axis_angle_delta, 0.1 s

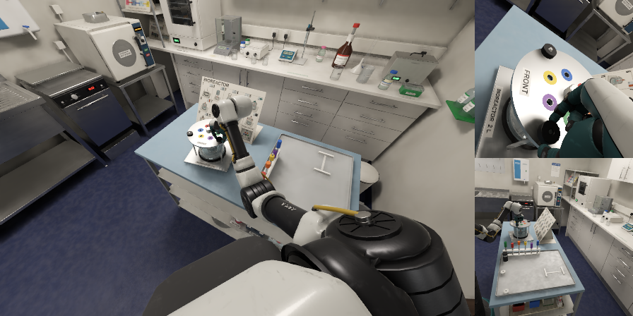R 587 -188 185, 0 0 -100, 89 46 0, 18, tips 14 23 124, 15 68 125, 6 45 70, -10 42 62, -22 41 56. Base. Head -25 50. Camera 63 -36 688, 58 -27 -77, -42 -91 0

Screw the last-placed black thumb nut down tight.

position: 0.0 0.0 0.0; gripper: 1.7; thumb: -1.2 0.2 0.0; index: 1.1 -0.2 0.0; middle: 0.0 0.0 -0.1; little: 0.1 0.0 -0.1
head: 0.1 0.0
